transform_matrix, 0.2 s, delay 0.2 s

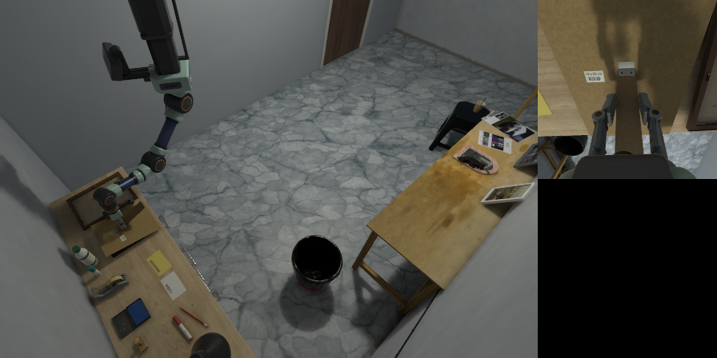R 396 450 889, 6 3 -100, 49 -87 0, 37. Base. Camera -242 1351 2248, -11 -61 -79, -98 18 -1
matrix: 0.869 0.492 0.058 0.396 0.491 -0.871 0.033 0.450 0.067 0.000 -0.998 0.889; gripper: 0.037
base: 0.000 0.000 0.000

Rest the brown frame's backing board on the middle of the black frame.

matrix: 0.845 0.491 0.213 0.391 0.477 -0.871 0.120 0.446 0.244 0.000 -0.970 0.863; gripper: 0.027
